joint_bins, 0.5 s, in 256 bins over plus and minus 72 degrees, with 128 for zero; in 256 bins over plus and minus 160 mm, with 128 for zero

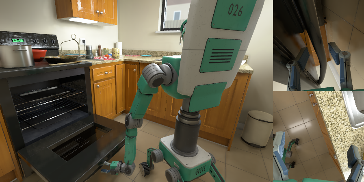R joints 161 -13 -41 96 37 -64 -47, 493 -441 1034, 34 0 -94, 0 -100 0, 116. L joints 27 8 -6 43 49 81 -75, 217 564 239, 59 78 -21, -19 -12 -97, 45. Torso joints 97. Base. Camera -601 687 1105, 86 -41 -32, -43 -90 2

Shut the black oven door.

128 128 128 128 128 128 128 255 127 129 128 123 128 125 126 23 128 128 128 128
